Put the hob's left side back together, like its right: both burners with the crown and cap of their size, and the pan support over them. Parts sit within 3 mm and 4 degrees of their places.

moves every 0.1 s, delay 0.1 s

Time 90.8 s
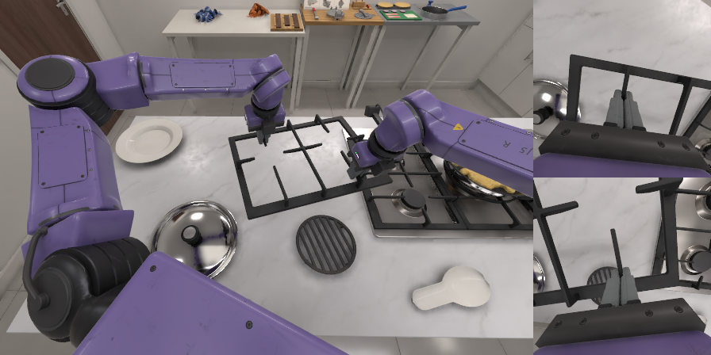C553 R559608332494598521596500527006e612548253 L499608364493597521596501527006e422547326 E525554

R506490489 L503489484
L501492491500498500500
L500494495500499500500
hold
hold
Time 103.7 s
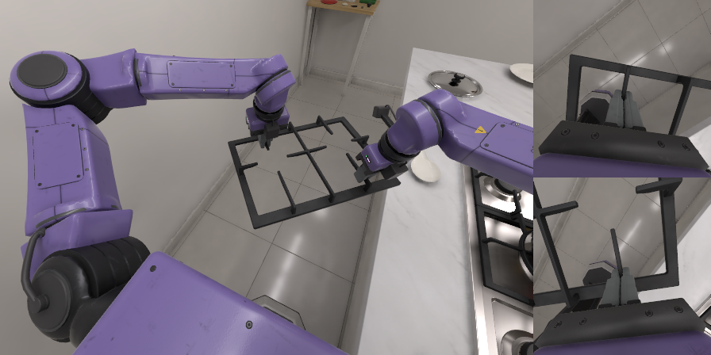C553 R561606328493597521595500530006e615547249 L500606358493597521595500530006e422545326 E525554

B463500501
B467500501
B470500501
B474500501
B477500501
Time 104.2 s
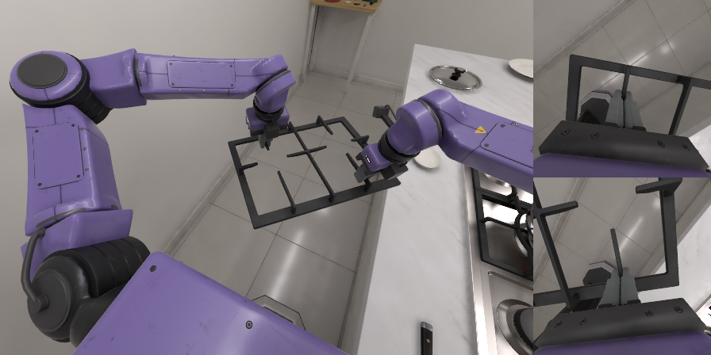C553 R561606328493597521595500530006e615547249 L500606358493597521595500530006e422545326 E525554

B481500501
B485500501
B489500500
B493500500
B496500500
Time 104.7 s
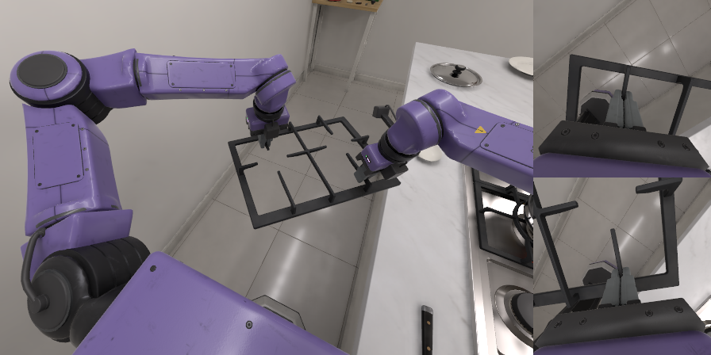C553 R561606328493597521595500530006e615547249 L500606358493597521595500530006e423545326 E525554

hold
hold
hold
hold
hold
